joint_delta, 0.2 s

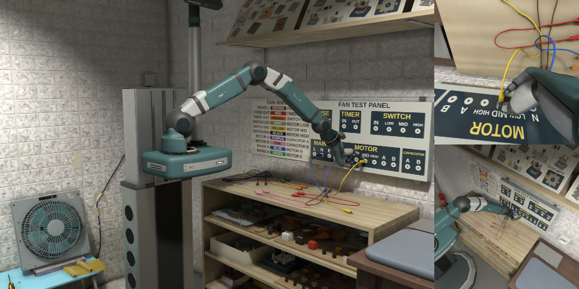R joints -64 51 80 7 -164, 411 668 162, 57 79 -21, -28 -5 -96, 8, tips 15 30 124, 15 64 125, 7 44 69. Torso joints 660. Base. Camera 1189 -856 457, -73 67 -14, 68 74 -1

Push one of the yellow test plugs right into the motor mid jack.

R503497528443509499t500500500i500499500m500500505 B500500500
